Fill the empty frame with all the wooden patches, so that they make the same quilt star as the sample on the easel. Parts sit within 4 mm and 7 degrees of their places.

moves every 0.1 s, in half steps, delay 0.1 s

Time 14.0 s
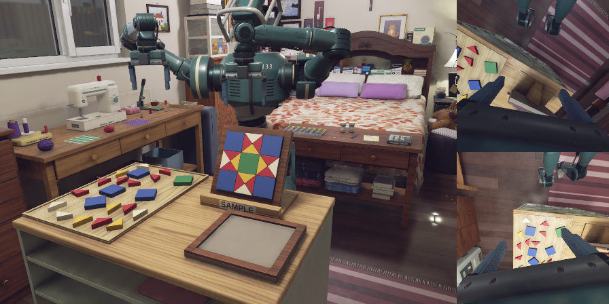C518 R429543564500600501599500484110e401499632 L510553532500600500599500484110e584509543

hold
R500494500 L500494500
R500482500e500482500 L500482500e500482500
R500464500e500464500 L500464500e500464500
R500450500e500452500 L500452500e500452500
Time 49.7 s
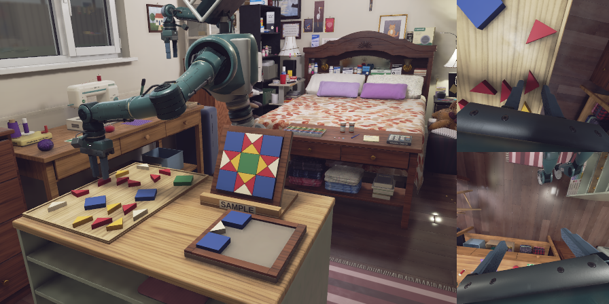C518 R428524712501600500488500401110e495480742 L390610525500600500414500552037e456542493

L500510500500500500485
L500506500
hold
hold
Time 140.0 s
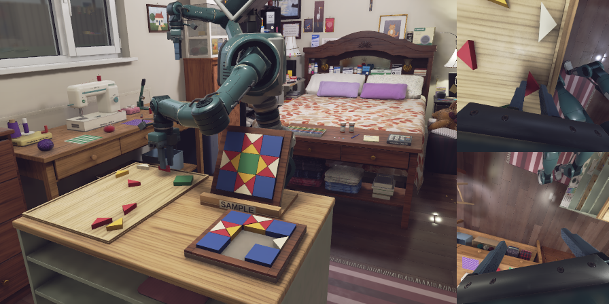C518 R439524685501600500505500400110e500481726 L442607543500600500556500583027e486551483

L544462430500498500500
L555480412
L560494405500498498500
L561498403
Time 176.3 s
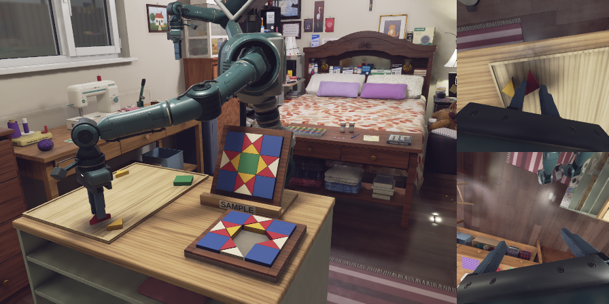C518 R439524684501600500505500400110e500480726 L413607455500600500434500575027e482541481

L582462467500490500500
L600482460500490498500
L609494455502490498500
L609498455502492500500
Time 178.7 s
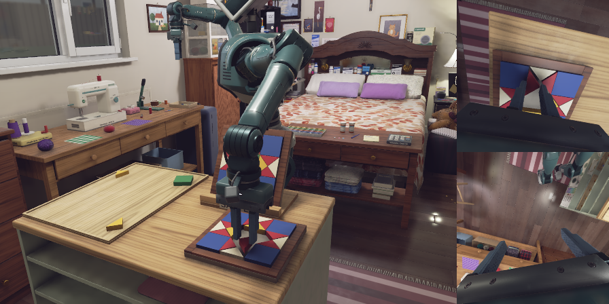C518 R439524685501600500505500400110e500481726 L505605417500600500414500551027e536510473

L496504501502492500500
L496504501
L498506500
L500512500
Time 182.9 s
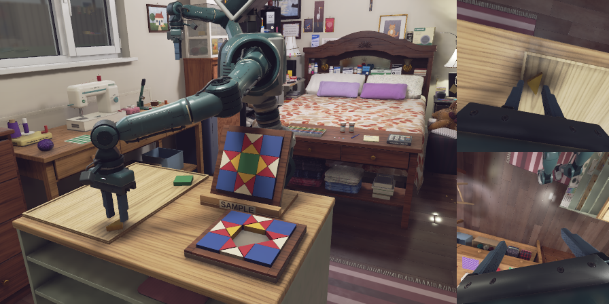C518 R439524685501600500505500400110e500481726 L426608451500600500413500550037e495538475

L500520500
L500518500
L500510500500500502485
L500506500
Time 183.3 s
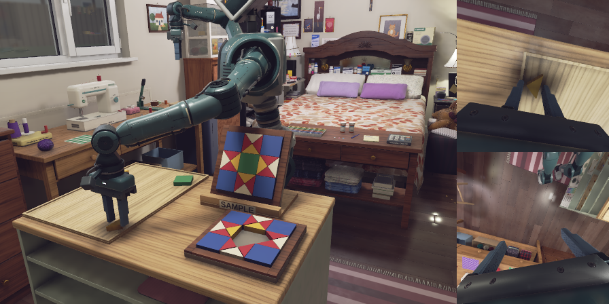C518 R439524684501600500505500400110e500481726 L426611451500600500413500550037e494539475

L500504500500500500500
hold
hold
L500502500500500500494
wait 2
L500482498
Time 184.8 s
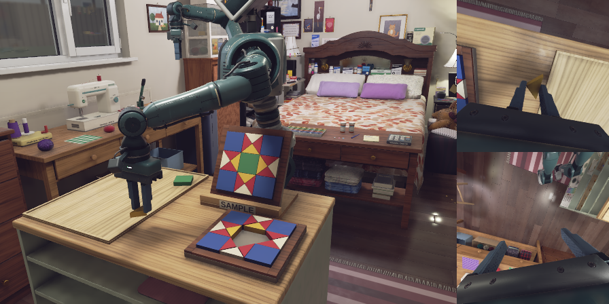C518 R439524684501600500505500400110e500481726 L446600445499600499413500549027e515526470

L606500471
L606500471500498500500e563450510
L608500471e562454514
L608500471500498500500e556462515
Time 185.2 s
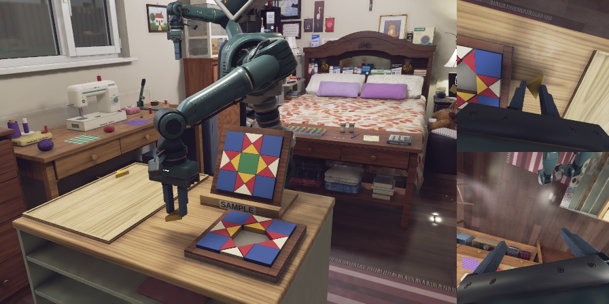C518 R439524684501600500505500400110e500481726 L468600439500600500412500548027e529514471

L608500471
L606500471
L606500471500498500500
L604502471
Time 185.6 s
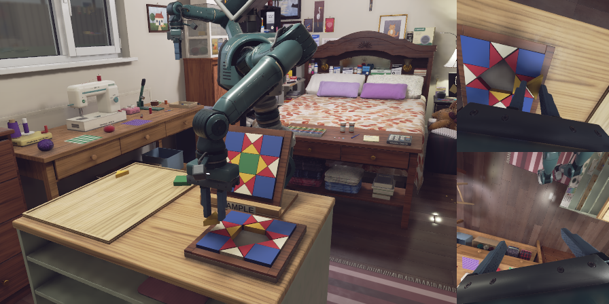C518 R439524684501600500505500400110e500480726 L491600433500600500412500547027e540506475

L600506472
L583512477500498498500
L566516482e519510505
L540520488
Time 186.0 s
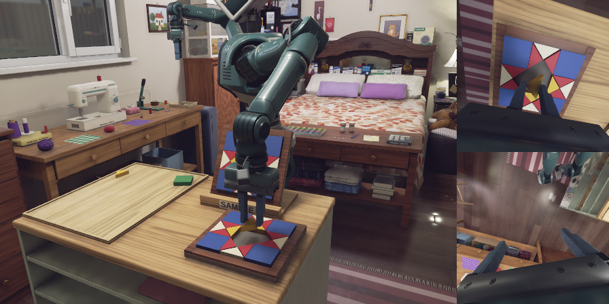C518 R439524685501600500505500400110e500480726 L509601427499600500411500546027e547503478

L521520493
L509514497
hold
hold
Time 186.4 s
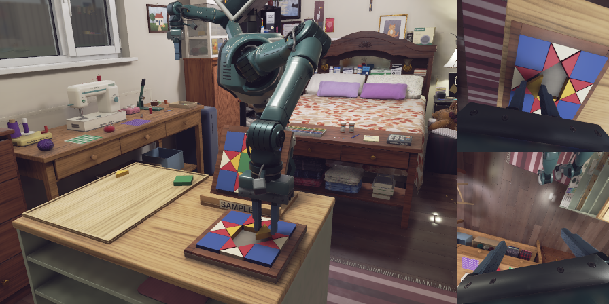C518 R439524684501600500505500400110e500481726 L517605425500600500411500546027e548506478

hold
hold
L500504500
L500508500
L498516500
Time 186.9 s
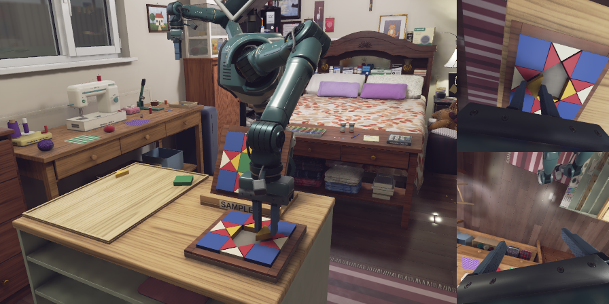C518 R439524685501600500505500400110e500481726 L517605425500600500411500546027e548506477

L498520500
L500514500
L502506498
L502502498
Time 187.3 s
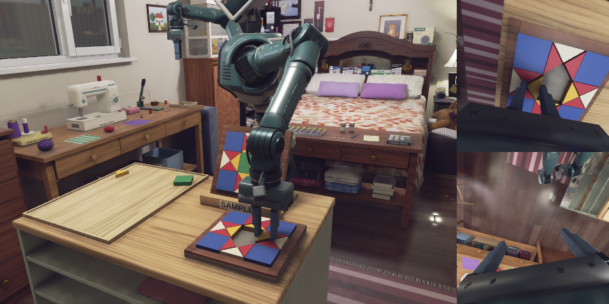C518 R439524684501600500505500400110e500481726 L517608425500600500411500546027e547507477

hold
L500502500
L500502500500500500510
L500500500500500502506
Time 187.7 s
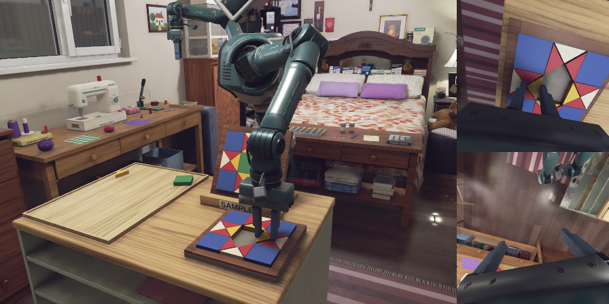C518 R439524684501600500505500400110e500481726 L517609425500600500411500546027e547508476

hold
hold
hold
hold
L495484507
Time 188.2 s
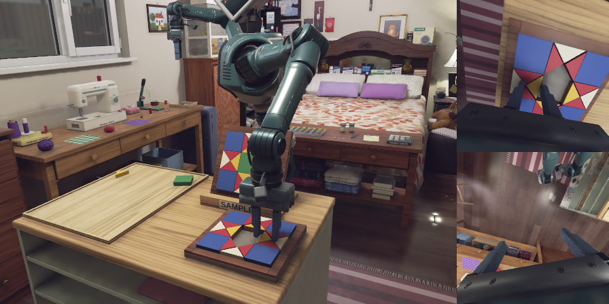C518 R439524684501600500505500400110e500481726 L517609425499600500411500546033e547508477

L485470516500500498504
L466468535500502498500
L445480554500504500500
L427490571
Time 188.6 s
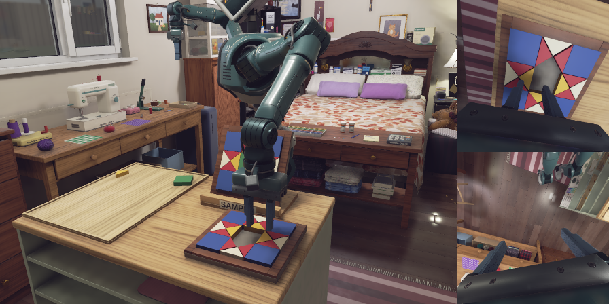C518 R439524685501600500505500400110e500481726 L512604430500600500411500547037e548504478

L422496578500504500500e490484500
L417498584
L415500583502504500500
L415500583502504500500
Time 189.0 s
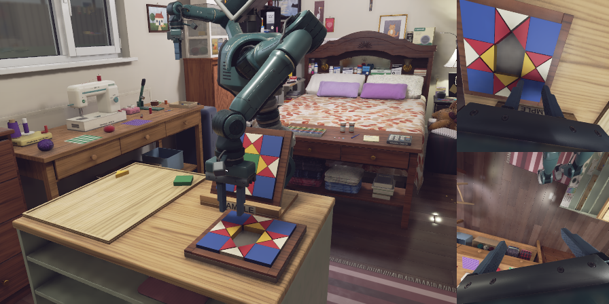C518 R439524685501600500505500400110e500480726 L496603447500600499413500549037e545500478

L415500583500504500500
L417500584500504500500
L418500582e464532482
L417500584500504500500e463546480
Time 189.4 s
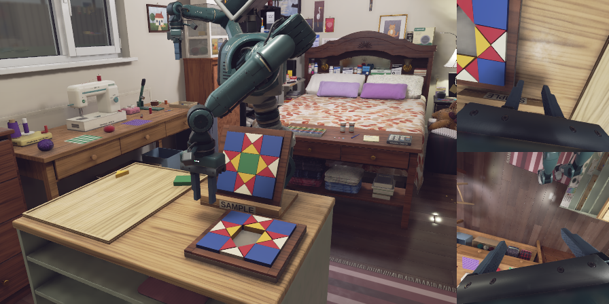C518 R439524685501600500505500400110e500480726 L480603462500600500414500551037e538502475

L415500583
L415500583500504502500
L417502584502504500500
L417500584502504500500
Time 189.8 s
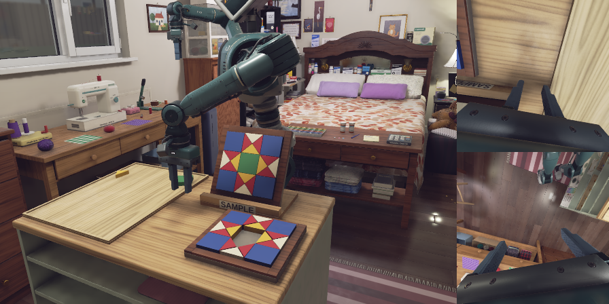C518 R439524684501600500505500400110e500480726 L461603481500600500416500554037e529512471

L415500583500504500500
L415500583
L415500583500504500500
L418500582
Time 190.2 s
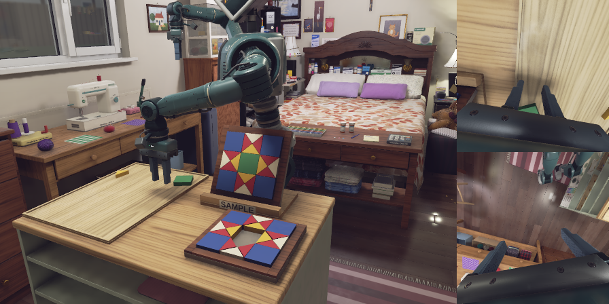C518 R439524684501600500505500400110e500480726 L446603497500600500417500555037e513528470

L418500582500504502500
L417500584500504502500
L417500584500504500500e401542549
L417500584500504500500
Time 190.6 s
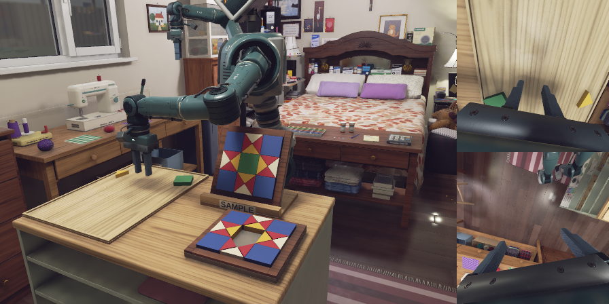C518 R439524684501600500505500400110e500480726 L426603516500600500418500558037e494543477

L416500581500504502500
L420504580500504500500
L425506577500504500500
L437512565500504502500
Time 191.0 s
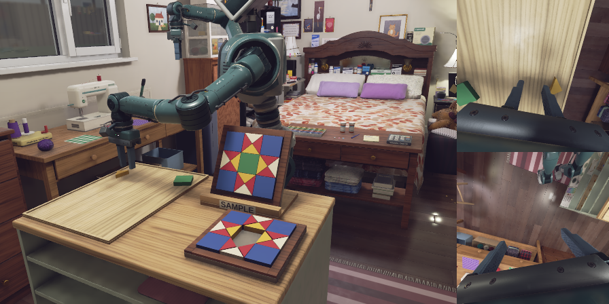C518 R439524684501600500505500400110e500480726 L409603533501600500420501560037e474549490

L451518551500504502500
L469522529
L483522515
L495516505
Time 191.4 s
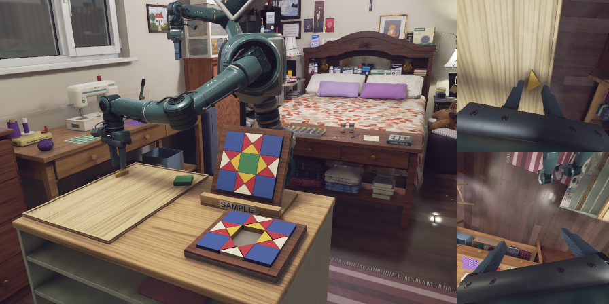C518 R439524685501600500505500400110e500480726 L400607542500600500421500562037e463551501

L500506502500502500500
hold
hold
L498512498
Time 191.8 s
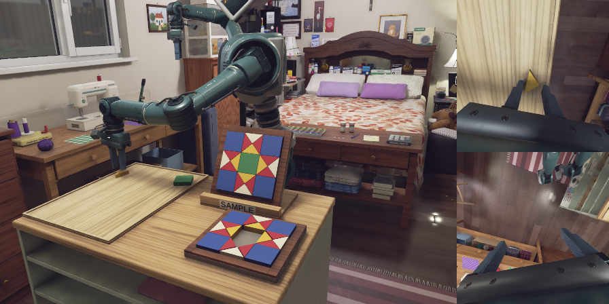C518 R439524684501600500505500400110e500481726 L400608543500600500422500562037e463552502

L498522498
L500520500
L500510502500498500485
L500504500
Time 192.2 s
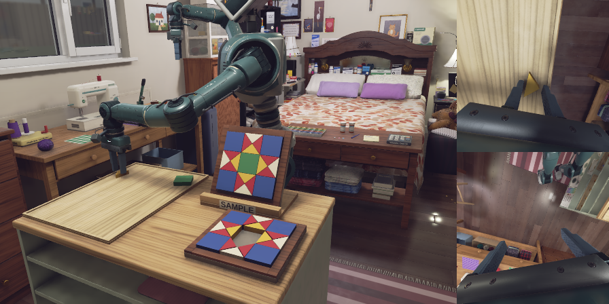C518 R439524684501600500505500400110e500481726 L400611543500600500422500562037e463553503

L500504500
hold
hold
L500502500500500500494
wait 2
L500482498
L503462494500498500500
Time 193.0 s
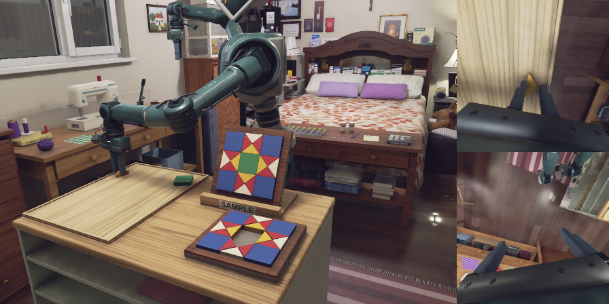C518 R439524685501600500505500400110e500481726 L400612543500600500421500562027e463553503

L516446478500488502500
L535448459500474500500
L555462436502468500500
L570480420500466498500
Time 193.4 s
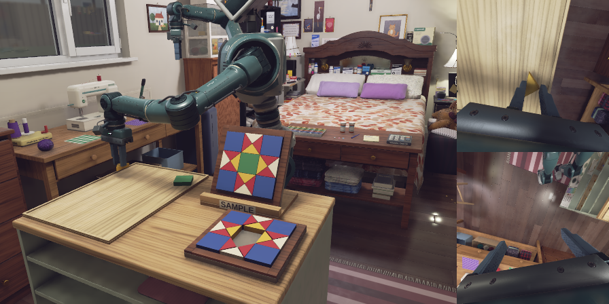C518 R439524685501600500505500400110e500481726 L403602539499600500416500554027e466550497

L575494413500466498500
L575498411500466498500
L576500409500466500500
L574500409500466500500
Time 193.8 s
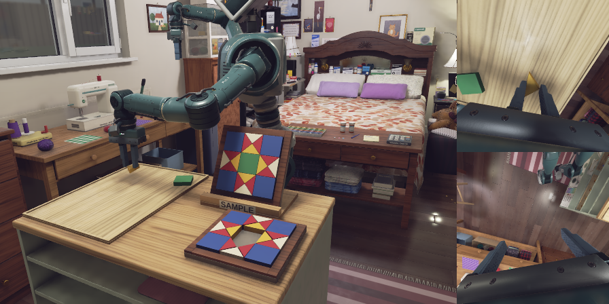C518 R439524684501600500505500400110e500481726 L418600521500600500405500532027e483546483

L575502413500468500500
L575500413500468498500
L575500413500466498500
L573500411500466500500
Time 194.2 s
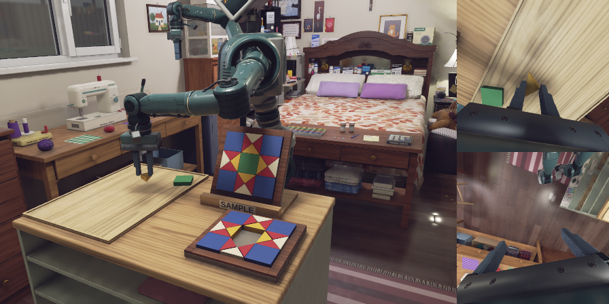C518 R439524684501600500505500400110e500481726 L434600503500600500400500509027e503537473

L576500409500466500500
L575500411500468500500
L575500411500466500500
L573500411500466500500
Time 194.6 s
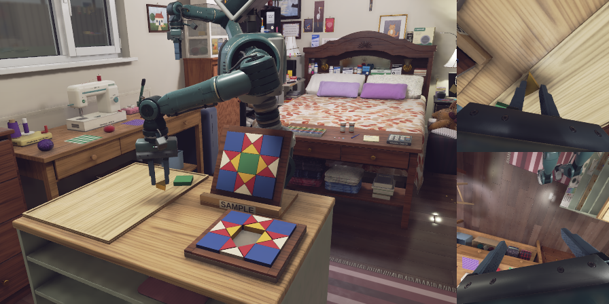C518 R439524684501600500505500400110e500481726 L449600484500600500401500485027e519522470

L573500411500466500500
L575500411500468498500e544450513
L575500411500466500500e542464513
L575500411500466500500e537472512
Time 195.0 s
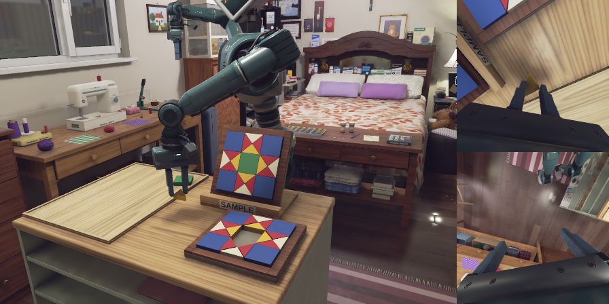C518 R439524685501600500505500400110e500481726 L462600468500600500407500464027e530509472

L575500411500466500500e526472512
L575500411500468498500e519482509
L573500413500468500500
L573498413500466500500
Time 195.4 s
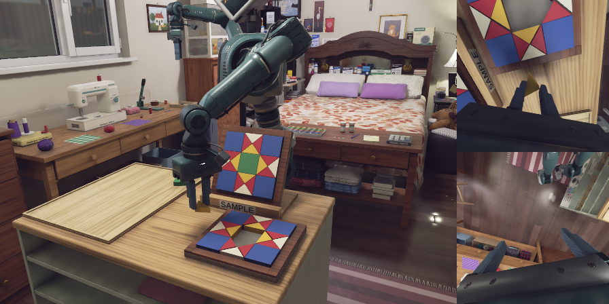C518 R439524685501600500505500400110e500481726 L480600447500600500420500440027e536503474

L573502415498466500500
L568504418498466500500
L558512431500466500500
L545518447500468500500
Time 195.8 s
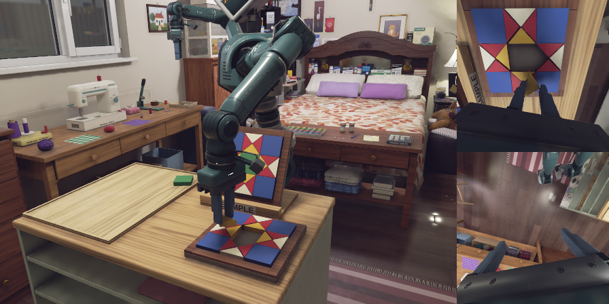C518 R439524685501600500505500400110e500481726 L493600431500600500435500424027e538504475

L528522466498474500500
L515520482498482498500
L507514493500490498500
hold
